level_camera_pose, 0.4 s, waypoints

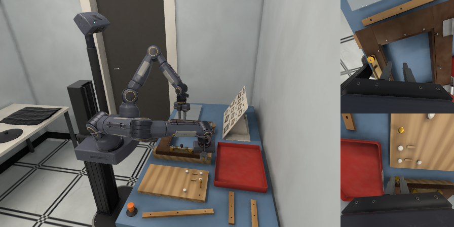R 142 776 982, 2 97 26, -100 0 7, 12. L 46 755 1422, 0 100 0, 82 0 -57, 31. Base. Camera 907, -2 45 89, 100 5 0
R535694496502597526400500507012 L511689606500600500582500443031 B500500500

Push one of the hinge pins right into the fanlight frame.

R540698510516574566403501522000
